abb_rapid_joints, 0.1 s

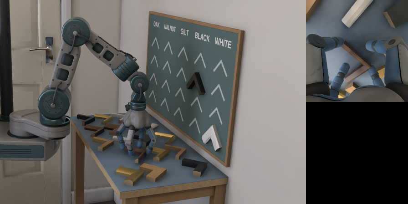R joints 42 -43 9 126 0 46 26, 486 -101 28, -1 1 -100, 91 -42 -1, 85, tips 0 -51 157, 39 0 155, 0 53 158, -39 0 155. Torso joints 461. Base. Camera 406 -1628 641, 9 96 -27, 100 -7 5
MoveAbsJ [41.8,-43.2,8.8,126.0,-0.5,45.6,26.4], vmax, fine, tool0;
g_MoveTo 84.8;
Set_thumb [0.0,-51.1,157.3];
Set_index [39.2,0.0,155.5];
Set_middle [0.0,52.8,157.5];
Set_ring [-39.2,0.0,155.5];
Set_torso [460.7];
Set_base [0.0,0.0,0.0];

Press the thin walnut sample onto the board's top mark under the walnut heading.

MoveAbsJ [41.6,-44.8,2.7,128.6,-2.4,43.3,29.5], vmax, fine, tool0;
g_MoveTo 69.5;
Set_thumb [0.0,-38.5,155.5];
Set_index [32.9,0.0,154.4];
Set_middle [0.0,32.9,154.0];
Set_ring [-32.8,0.0,154.4];
